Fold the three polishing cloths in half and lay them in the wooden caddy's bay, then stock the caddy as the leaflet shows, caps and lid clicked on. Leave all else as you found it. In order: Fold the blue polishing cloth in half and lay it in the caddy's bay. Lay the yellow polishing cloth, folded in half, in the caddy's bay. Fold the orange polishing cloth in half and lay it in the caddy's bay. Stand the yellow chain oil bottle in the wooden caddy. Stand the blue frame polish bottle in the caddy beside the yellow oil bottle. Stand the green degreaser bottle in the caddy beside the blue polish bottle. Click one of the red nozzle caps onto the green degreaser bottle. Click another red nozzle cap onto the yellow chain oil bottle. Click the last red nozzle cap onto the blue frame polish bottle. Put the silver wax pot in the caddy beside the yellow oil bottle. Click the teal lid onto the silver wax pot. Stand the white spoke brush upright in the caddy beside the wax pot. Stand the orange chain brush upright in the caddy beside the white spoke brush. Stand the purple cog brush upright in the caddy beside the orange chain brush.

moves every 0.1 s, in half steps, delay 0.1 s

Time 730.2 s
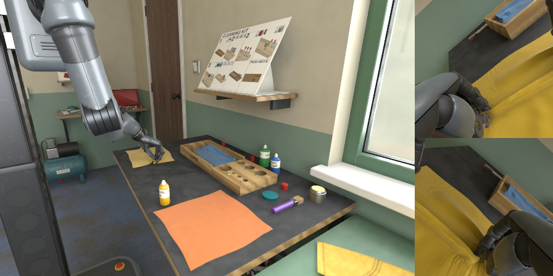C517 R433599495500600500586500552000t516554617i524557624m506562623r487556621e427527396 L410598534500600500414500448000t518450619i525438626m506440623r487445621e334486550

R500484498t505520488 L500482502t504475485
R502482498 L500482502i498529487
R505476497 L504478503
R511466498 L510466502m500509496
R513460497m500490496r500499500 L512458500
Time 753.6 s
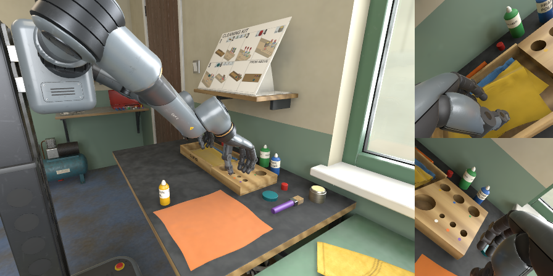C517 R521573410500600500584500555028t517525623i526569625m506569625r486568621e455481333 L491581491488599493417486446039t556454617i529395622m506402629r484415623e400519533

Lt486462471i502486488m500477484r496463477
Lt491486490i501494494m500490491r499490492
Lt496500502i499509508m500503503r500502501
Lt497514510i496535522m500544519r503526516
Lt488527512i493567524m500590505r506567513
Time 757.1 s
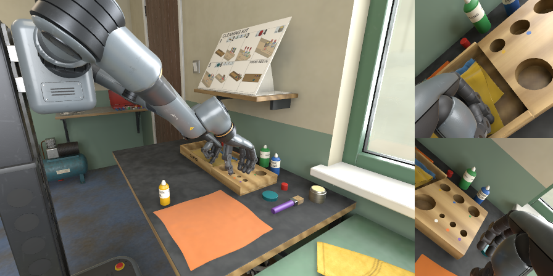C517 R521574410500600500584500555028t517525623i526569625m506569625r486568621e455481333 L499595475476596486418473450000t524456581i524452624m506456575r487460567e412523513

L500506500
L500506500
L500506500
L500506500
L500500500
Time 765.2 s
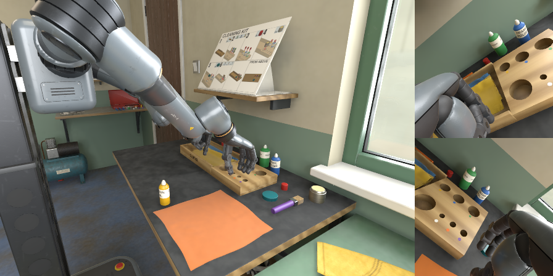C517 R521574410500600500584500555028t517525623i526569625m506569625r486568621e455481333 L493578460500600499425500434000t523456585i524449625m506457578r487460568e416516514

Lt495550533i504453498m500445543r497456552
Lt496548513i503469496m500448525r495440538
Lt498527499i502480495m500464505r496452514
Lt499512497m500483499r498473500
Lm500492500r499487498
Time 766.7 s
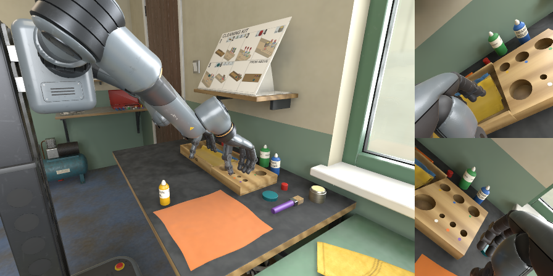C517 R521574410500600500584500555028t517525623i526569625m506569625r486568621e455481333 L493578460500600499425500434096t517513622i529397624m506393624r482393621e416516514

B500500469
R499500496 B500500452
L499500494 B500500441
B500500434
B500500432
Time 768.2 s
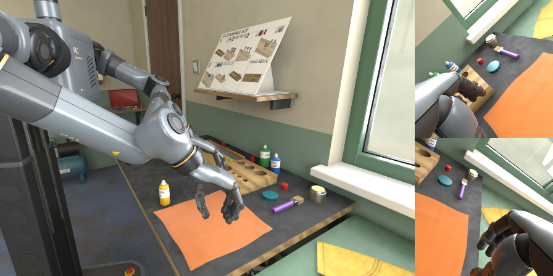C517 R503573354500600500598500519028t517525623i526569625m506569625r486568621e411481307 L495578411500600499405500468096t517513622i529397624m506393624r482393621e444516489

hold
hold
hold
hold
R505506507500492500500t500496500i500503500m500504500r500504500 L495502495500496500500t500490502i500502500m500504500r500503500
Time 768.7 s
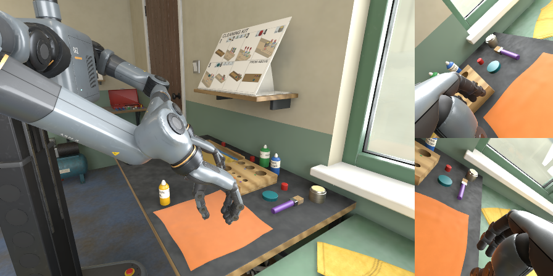C517 R502573354500600500598500519028t517525623i526569625m506569625r486568621e412481307 L495578411500600499405500468096t517513622i529397624m506393624r482393621e444516489

R511512515500486500500t500491500i501509500m500509500r499510500 L492506490500490500500t500485502i499508500m500509500r501509500
R517514518500484500500t500486500i501514500m500514500r499513500 L490508488500490500500t500484501i499510500m500512500r501511500
R516514520500482500500t500486500i501514500m500513500r499514500 L490506490500490500500t500488500i499509499m500512500r501511500
R514512519500482500500r499509500 L489506492500490500500t500496500i499508499m500512500r501511500
R514512519500482498500 L490506490500488500500t500497500i500504500m500505500r501509500
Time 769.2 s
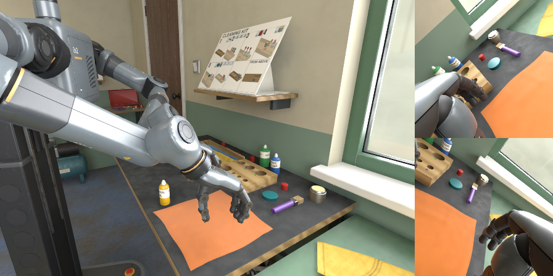C517 R506577357499600499595501532057t517510623i527584625m506584625r484584621e414487308 L493580408500600499408500460069t517494624i528409625m506407624r483406621e443517485

R515512517500482498500i500501500 L490506490502488500500i500504500m500505500r500504500
R515514517500484500500m500501500 L490506490502490500500i500502500r500502500
R513514517500484500500 L492508490500490500500m500502500e500498482
R513514517500484500500 L492508490500490500500e502492482
R512514513500486500500 L493508492500492500500e501492484
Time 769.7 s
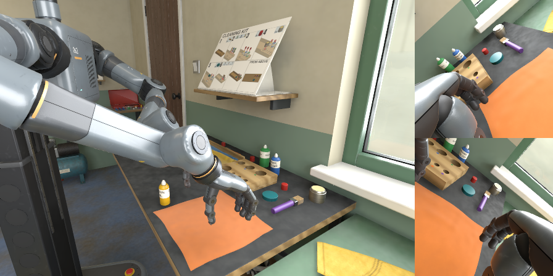C517 R510581362500600499588500547063t517507623i527586625m506586625r484586621e419491310 L490582405500600500413500450062t517493624i527414625m506414624r484413621e442519480

R508516510500490500500 L493512494500494500500e501494486
R505518507 L493516494e502494490
R503518505 L496518497e504492493
R502520502 L496520497e504492493
R500522502 L496520497e502494492
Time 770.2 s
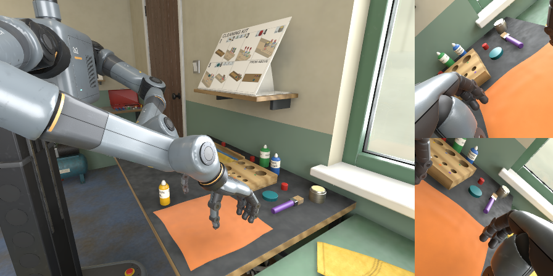C517 R512586364500600499585500552063t517507623i527586625m506586625r484586621e423496311 L489586404500600500415500447062t517493624i527414625m506414624r484413621e443517476

R500520500 L496520499
R502520500 L496520499
R502520500 L496522499
R502518502 L496520499
R500512502
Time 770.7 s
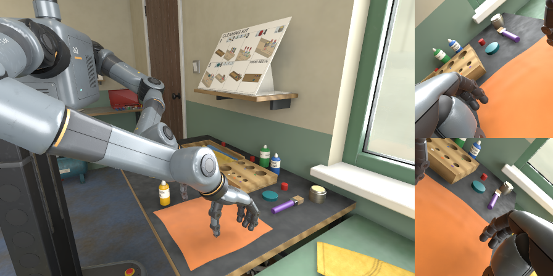C517 R512592364500600500585501552063t517507623i527586625m506586625r484586621e423501313 L488592404500600500415500447062t517493624i527414625m506414624r484413621e442517474

R500504500500498500500 L498502498
hold
R500498500 L500500500
hold
R500506500 L500506502
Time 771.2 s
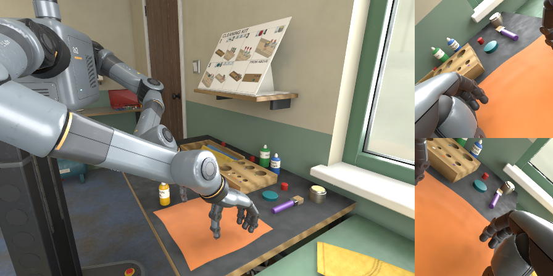C517 R512593364500600500585501553063t517507623i527586625m506586625r484586621e424502313 L488593403500600500415500447062t517493624i527414625m506414624r484413621e441518474

R498512500 L498514500
R498516500 L498516500
R500516500502502498500 L498516500
R500514500 L498516500
R500514500 L498514500
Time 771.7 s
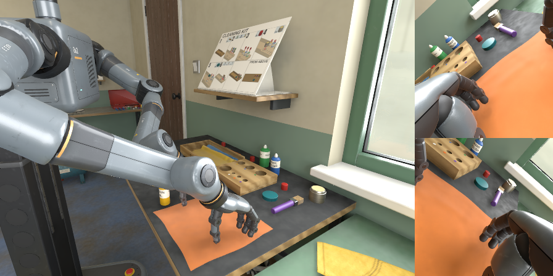C517 R512596364500600500585500552063t517507623i527586625m506586625r484586621e423504314 L487596403500600500415500447062t517493624i527414625m506414624r484413621e440520473

L500508500
L500502500
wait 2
L500500500
R500504500 L500504500
R500508500 L500506500
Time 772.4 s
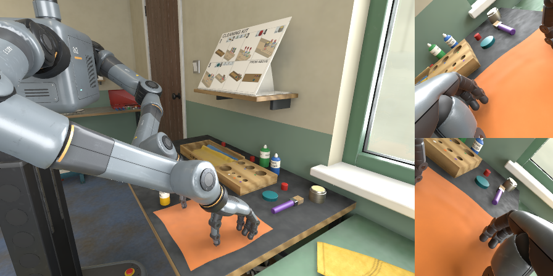C517 R512598364500600501585499552063t517507623i527586625m506586625r484586621e423506314 L487598403500600500415500447062t517493624i527414625m506414624r484413621e440520472

R500508502 L500506500
R498508502 L500508500
R498510500 L500508500
L500510502
hold
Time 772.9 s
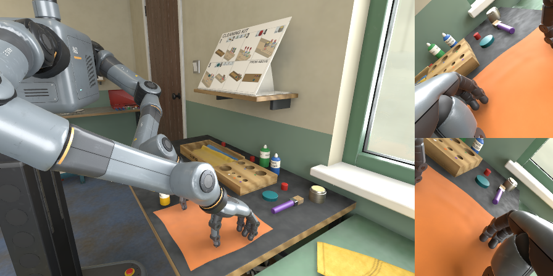C517 R512599364501600501585499552063t517507623i527586625m506586624r484586621e423507314 L487599403500600500415500447062t517493624i527414625m506413624r484413621e439521471

Rm500501500
hold
R498512500t501501500
Rt501501501
Lm500501501
hold
Rt501501500
Rm500501501
R498510500500500502500t501501500
L500508500
R500512500500500502500m500501501
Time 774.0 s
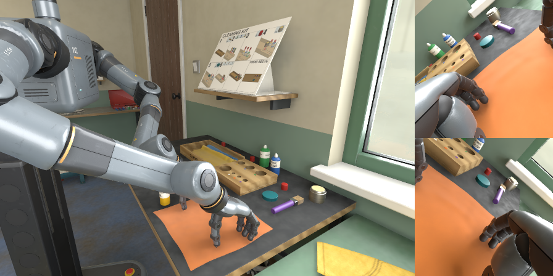C517 R512598364500600500585500552062t517507624i527586625m506586624r484586621e424506314 L487599403500600500415500447062t517493624i527414625m506414625r484413621e439521471

R500510500499500504500
hold
R498512500m500502501
hold
Rt499500500
Rt499501500i500497500m500498501r500497500 Lt500497500i500503500m500503500r500502500
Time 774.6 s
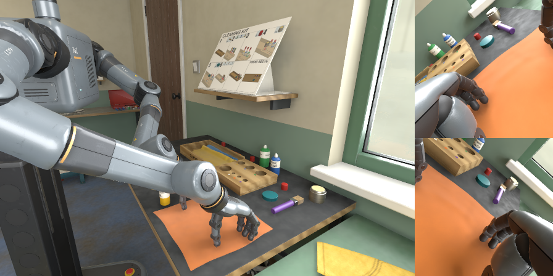C517 R512598364500600499585500552062t517508624i527586625m506586624r484586621e424506315 L487599403500600500415500447062t517493624i527414625m506414625r484413621e439521471

R500512502500500502500t500507500i499492500m500492500r501492500 L504510503t500492500i499509500m500509500r501508500
R502512502t500511500i499488500m500488500r501488500 L505510503t500488500i499512500m500512500r501512500
R504512503i499488500m500488500r501488500 L505510505t500499500i499512500m500501500r501512500
R504512503t501507500i500497500m500498500r500497500 L505510505t501485499i500506499m500504499r500504500
R502514500t502524496i499488498m500494499r500498500 L507510506t502468494i499512497m500510498r500501500
R502514500t503539489i498480495m500490497r500498500 L507510506t504455487i499518494m500514497
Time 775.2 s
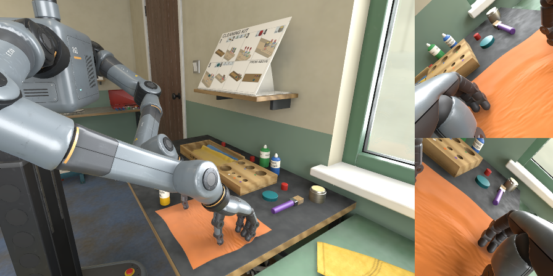C517 R513598365500600499585500552048t516512624i526575625m506577625r485573621e425507315 L488599403500600500415500448051t517490624i526427624m506418624r485426621e439521472

R505512503t504542486i498476493m500487496r500496500 L511510508t504459487i499518495m500514498r500504500
R506510501t503528488i498480494m500487497r501492500 L507508506i499514496m500512498r501509500
R502508500t501508498i499488497m500491499r501491500 L504506503t500497500i499508499m500509500r501510500
R502508500t500500502i499493499m500495501r501492500 L502506502t498527509i501487504m500496504r500499500
R500500498500500500500t500496503i500496500m500498501r501492500 L500500498500500500500i501485504r500497499
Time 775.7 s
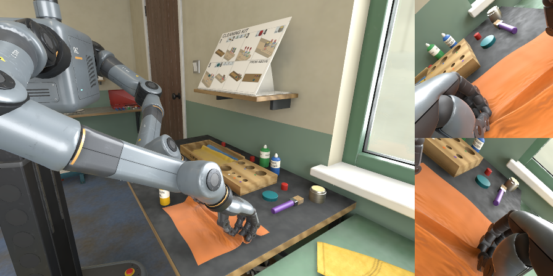C517 R515599366500600499585500552000t519546616i525559622m506563621r486567621e426508316 L490600405500600500415500447000t518451615i525443621m506436621r486432622e439521472

Ri500495500m500498502r501494500 Li502482504m500492503
Rt500499502i499494500m500498501r500495500 Lt500509502i501486502m500493502
Rt500501500i500494499m500497500r500496500 Lt500508501i501489501m500494501
Rt500503500i500494499m500497500r500497500 Lt500509501i501490501m500495501
Rm500497500r500497500 Lt500509501
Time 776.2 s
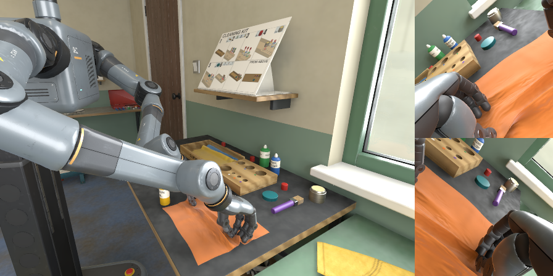C517 R515599366500600500585500552000t518542620i524556623m506559623r487557621e426508316 L490599405501600500415501448027t517472623i526428625m506430624r485429621e439521472

Lt500509501m500496501
Rt500500501i500496499r500497500 Lt500510501i500496501
Lt500513501i500495500m500494500r500497500
Rt499492503i500505501m500508502r499508502 L500506500t500520501i501489500m500488501r499492500
R500502498t499473505i502524503m500522504r498522503 L498504500t500528500i502482499m500481500r499487500
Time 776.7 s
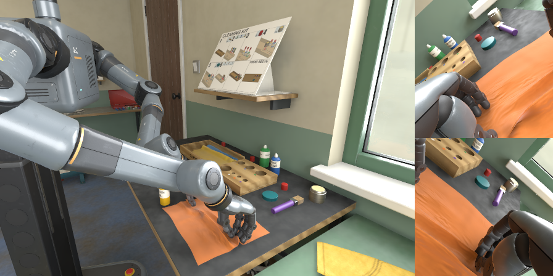C517 R515599366500600500585500552000t518541621i524556624m506556623r487553621e426508316 L490599405501600500415501448033t517476623i526425625m506427625r485428621e439521472

R500502498500500502500t499459503i503537502m500534502r496540500 L496502497t500534497i502479498m500477498r499484500
R500502500t500461500i503534501m500530501r497532498 L496500497500500502500t500537494i501487499m500474497r498483500
R500502500t500470496i503533496m500525498 L500498498t500527493i500495500m500483497r499488500
R500502500500498502500t500480495i502519495m500522496r499508498 L502496500500498502500t500504500i500501501m500500501
R502498502t500496499i501505499m500519497 L502494502t499488504m500508502
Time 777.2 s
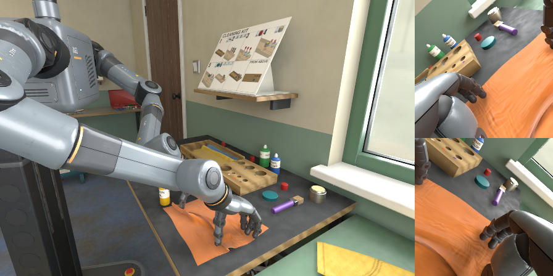C517 R514598366499600499585501552071t517501625i528590626m506586625r483592622e425507315 L490599405500600500415500447096t517515620i528402624m506397623r483407621e440521472

R500492502t500504501i500496501m500510498 L502492502t499484505m500509502
R496490499t500507502i499494502m500496501 L500490502t500488503
R496490497t500505501m500491502 L500490502t500492501
R496490497m500492502 L500490500t500496500
R496492497i500499500 L502492500t500499500
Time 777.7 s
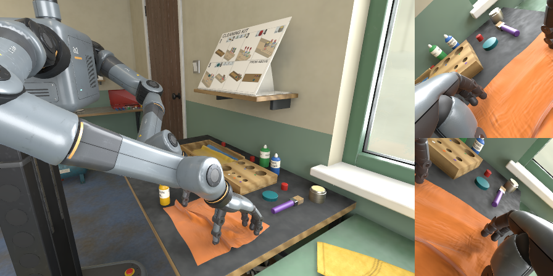C517 R514596366499600499585501553087t517496623i528597625m506601623r483597621e426505315 L490597405499600500415499447083t517503624i528403625m506403625r483404621e440520473

R496492497m500498500 L502492500t500501500
R498490498m500499500 L500492502
R498490498 L500490502t500501500
R498490500 L500490500
hold
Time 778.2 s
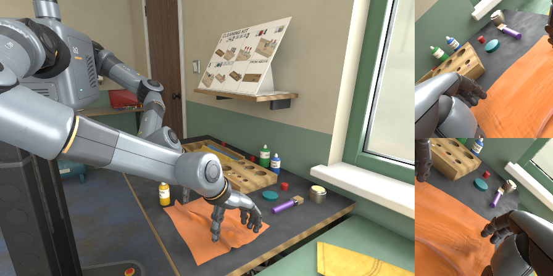C517 R513594365499600499585501553084t517497624i528596625m506597624r483597621e425503314 L491594405499600500415499447083t517503624i528403625m506403625r483404621e441519474

hold
hold
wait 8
Rt500505500i500495500m500494500r500495500 L495500497t500495500i500505500m500505500r500505500
R500500502t500511500i499489500m500489500r501490500 L487500493t500489500i499510500m500511500r501511500
Rt500506500i500497500m500497500r501494500 L486500491t500488500i499512500m500512500r501512500
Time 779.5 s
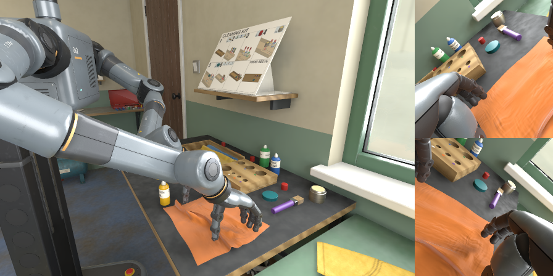C517 R513593365499600499585501553081t517498624i528595625m506595624r483596621e425502314 L490593405499600500415499447081t517502624i528405625m506404625r483405621e441519474

R502498502t500511500i500494500m500497500r501494500 L486498491t500488500i499511500m500512500r501512500
Rt500501500i500498500m500498500r500498500 L486498491t500489500i499511500m500512500r501512500
Rt500503500i500495500m500495500r500496500 L488500491500502500500t500501500i500501500m500501500r500505500
Rt500505500m500498500 L488500491t501490499i500505499m500502499r500504500
R500500500500502500500t501521498i499489500m500495500 L486500491t500500499i500503500m500503500r500502500
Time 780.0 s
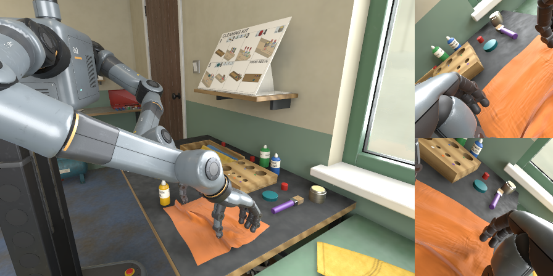C517 R513593365499600499585501553062t517508624i527586625m506587624r484586621e425502314 L486593402499600500415499447048t517486624i526421625m506422625r485423621e440520473

Rt500503500i500498500m500499500 L486500489t500496500i500505500
R500500502t499494500i500502500m500499500 L486500489t500492500i500504500m500502500
L486500491t501476496i499512498m500505499e500498492
L488500491t500499500i500501500m500501500e501496494
Rt500498500 L488498491t499507501i500497501
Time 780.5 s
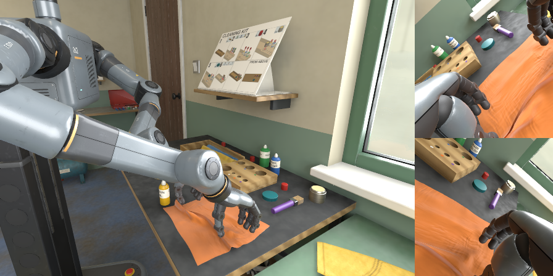C517 R514593365499600499585501552056t517511624i527583625m506584624r484585621e425503314 L483593400499600500415500447031t517474623i526429624m506425624r485425621e439520471

L486498491t499512502
R502498502 L486500491500500498500
L488500491
L493500494
hold
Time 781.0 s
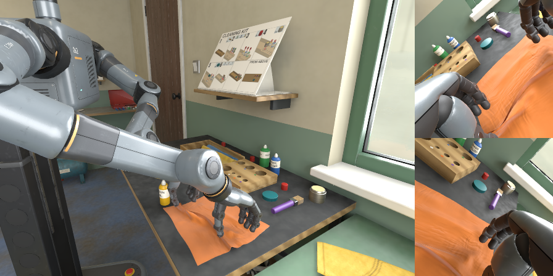C517 R514593366499600499585501552058t517510624i527584625m506584624r484585621e425503314 L479593397500600500415500447038t516481624i526426625m506426625r485425621e439521470

hold
L498506502
L498512502
L500514500
L500516500
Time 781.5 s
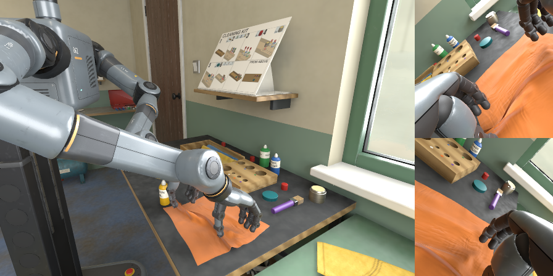C517 R514593366499600499585501552058t517510624i527584625m506584624r484585621e425503314 L479594397500600500415500447038t516481624i526426625m506425625r485425621e438521469

L498516500500500502500
L498514500
hold
hold
hold
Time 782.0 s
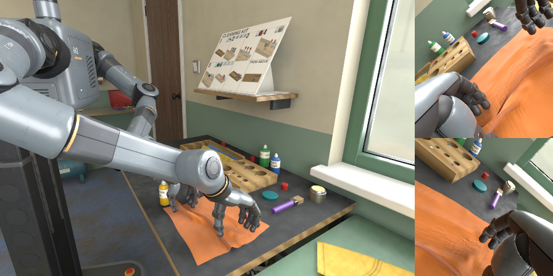C517 R514593366499600499585501552058t517510624i527584625m506584624r484585621e425503314 L478598397499600500415499447038t516481624i526426625m506425625r485425621e437523468

L500500500
L500502500
L500504500
L500504500
L500504502
L500504502
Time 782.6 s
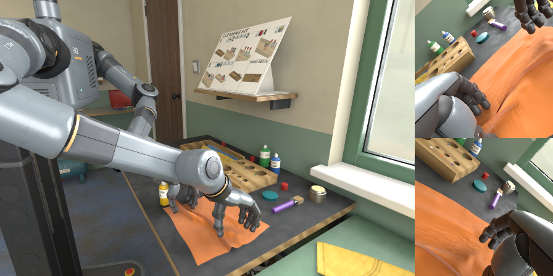C517 R514593366499600499585501552058t517510624i527584625m506584624r484585621e425503314 L478599397499600500415499447039t516481624i526426625m506425625r485425621e437523468

L500506502
hold
Li500499499
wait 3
Li500500501
L502504502t501507500i500495501m500493500r499494500
L504504503t501515500i501489501m500485500r499489500
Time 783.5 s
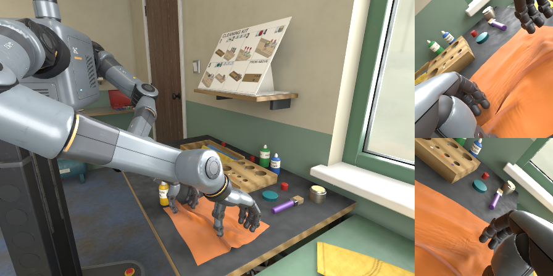C517 R514593366499600499585501552058t517510624i527584625m506584624r484585621e425503314 L478599397499600500415499448039t517481624i526425625m506425624r485425621e437523468

Lt501522499i502481500m500478500r499485500
L505504505t500526497i503473498m500474498r499484500
L509504508t500518498i503468495m500472496r499486500
Lt499508500i502481496m500476496r499487500
L505502503i500497500m500485497
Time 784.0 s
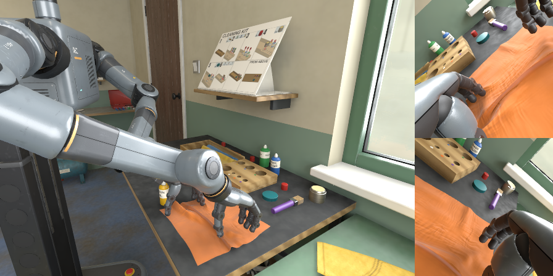C517 R514593366499600499585501552058t517510624i527584625m506584624r484585621e425503314 L479599398500600500415500447096t517511622i529392622m506391622r483402621e437523468

L504502503i499506503m500504502
L504502503t500498501m500512504
L504502503t500493502i499512503m500513504r500504500
L504504503t500487503i499513502m500511502r501508500
L502504502t500482504i499513502m500511502
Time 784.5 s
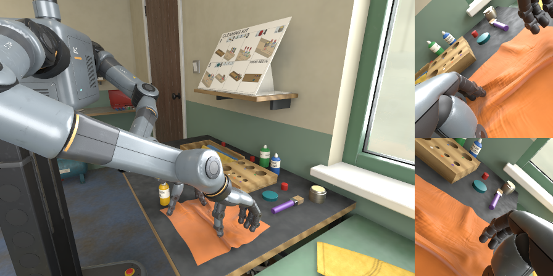C517 R514593366499600499585501552058t517510624i527584625m506584624r484585621e425503314 L481599399500600500415500447096t517509623i528400625m506391624r483399621e437523469

L500506502t500489502i499508500m500507501
L502506502t500494501i500504500r500502500
L502506502t500498500i500500499r500502500
L502504500t501500500r500502500
L500504500t501500500r500502500
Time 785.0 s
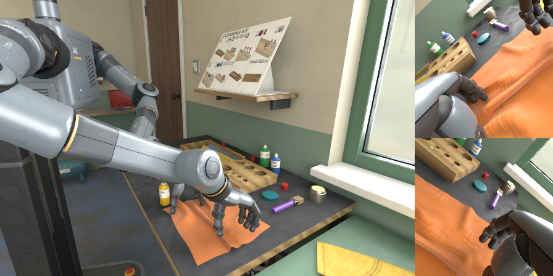C517 R514593366499600499585501552058t517510624i527584625m506584624r484585621e425503314 L481599399500600500415500447085t516503624i528407625m506397624r483405621e437523469

Lt501500500r500502500
hold
Lt500501500
Li500499500
L500500500
R502500500 L498492500
R502500502500500498500 L498484500498500500500t500501500
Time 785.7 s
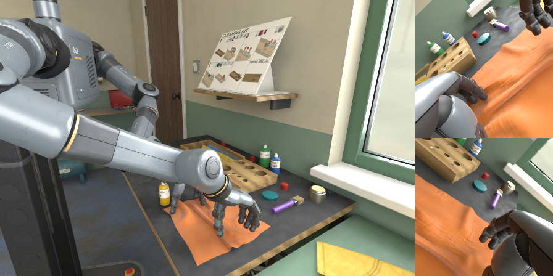C517 R514593366499600499585501552058t517510624i527584625m506584624r484585621e425503314 L482599399500600500415500447086t516504624i528406625m506398625r483407621e437523469

R502498502 L500480500t501504499i501493500m500499500r499491500
R502498502500498500500 L500478502t501505499i501492500m500497500r499490500
L500478500i501493499r499491500
R507500506497500504500 L507486504498500502500
R514500511494500509500 L518494510496500507500e512484513
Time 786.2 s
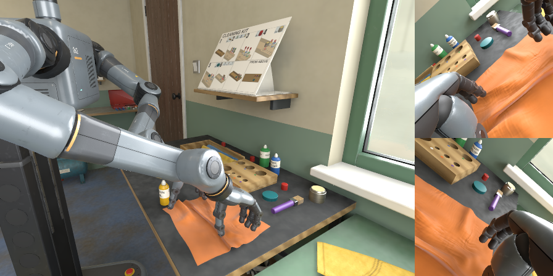C517 R514593366499600499585501553058t517510624i527584625m506584624r484585621e425503314 L481594399500600499415499448095t517509623i529397625m506397625r482398621e439521471

R519500516491500512500 L523498515494500511500e517478516
R519500518489500514500 L525500515491500512500e515480517
R519500518489500514500 L525500515491500512500e513482517
R519500516491500514500 L525498515492500511500e513482515
R514502513494500511500 L520502512494500507500e510486510
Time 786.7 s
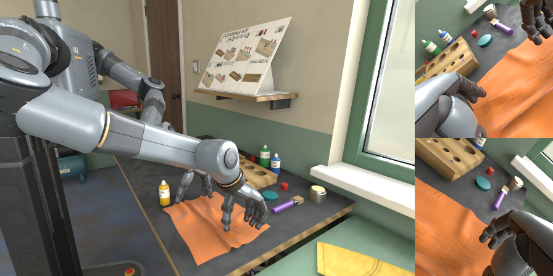C517 R519593370488599492584515552058t517510624i527584625m506584624r484585621e434505319 L487593402490599493416488448095t517510623i529399625m506396625r482396621e442517475

R507508508 L509508504497500504500e506490499
R500514502 L502514500e501496494
R498514500 L498516500e500502492
R500510500 L498512500
R500504500
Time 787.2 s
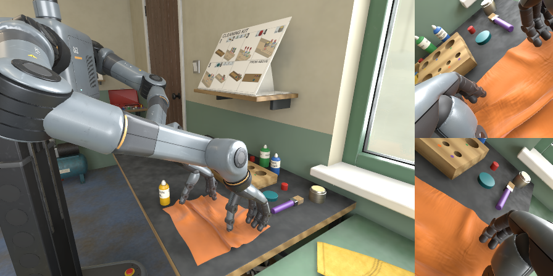C517 R520596371483598489583520552058t517510624i527584625m506584624r484585621e437508322 L490596403487599491416484448095t517510623i529399625m506396625r482396621e444515476

hold
hold
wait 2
R500502500 L500502500
hold
R500502502 L500502500
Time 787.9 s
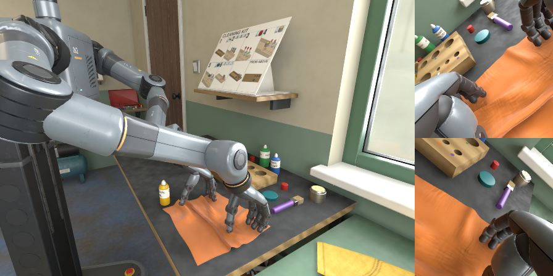C517 R520596371483598489583520552058t517510624i527584625m506584624r484585621e437508322 L490597403487599491416484448095t517510623i529399625m506396625r482396621e443515475

R498502500
R498504500 L498504500
hold
hold
L500502502
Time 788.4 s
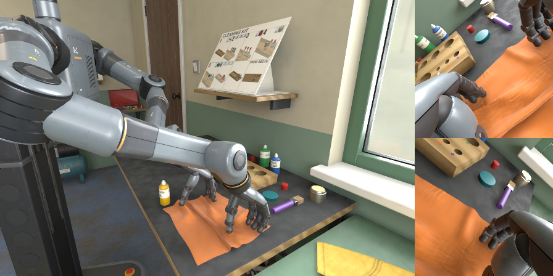C517 R520597371483598489583520552058t517510624i527584625m506584624r484585621e437509323 L489597403487599491416485448096t517510623i529399625m506396625r482396621e443515475

hold
R498504500
hold
Ri500499500
R500504500 L502502502
R502504502 L505502503
R504504503 L509504506m500500499
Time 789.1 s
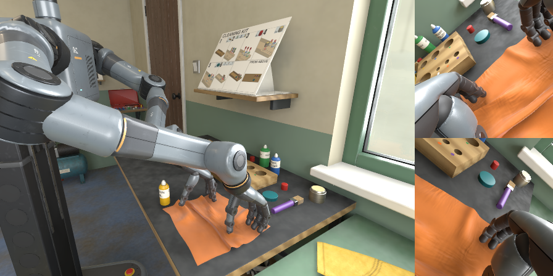C517 R520597371484598489583520552058t517510624i527584625m506584624r484585621e437509323 L489597403487599491416485448096t517510623i529399625m506396625r482396621e443515475

R505504503 L511504508
R507504506i500501500 L512502511m500497499
R509504506 L514502511m500496500
R511504506i500504500 L514504509m500496500
R511504508m500502501 L514504511m500495500
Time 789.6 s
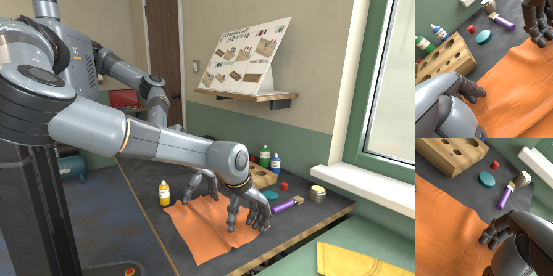C517 R521597372483598489583520552056t517510624i527580625m506583624r484585621e438509324 L492597405487599491416484448094t517510623i529399625m506398624r482396621e444515476

R511504508i501506500 L516504513
R511504508m500503501 L518506514m500493500
R511504508i501506500 L518506514m500492500
R512506509i501506500 L518506514
R512506509m500504501 L518506514m500490500
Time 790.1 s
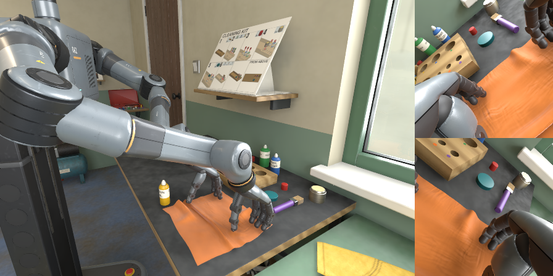C517 R523597374483598489583520552056t517510624i527582624m506582625r484585621e440511325 L495597407487599491416485448093t517510623i529399625m506400625r482396621e444515477

R511506506i501506500m500505501 L518506514m500489499
R509506506 L516506512m500489499
R509506506 L514506511m500489499
R507506506m500505500 L511506508m500489499
Rm500506500 L509506506m500489498
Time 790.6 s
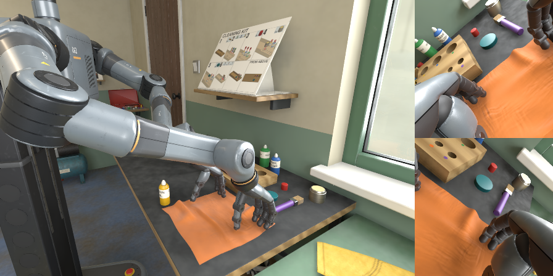C517 R525597375484598489583520552057t517510624i527584624m506583625r484585621e441511327 L498597410488599491416485448095t517510623i529398625m506398625r482396621e444515478

hold
Lm500490498
Ri500505500
R504506501 L504506501m500493499
R505504497 Lm500494499
R507504495m500504501 L504504503m500495499
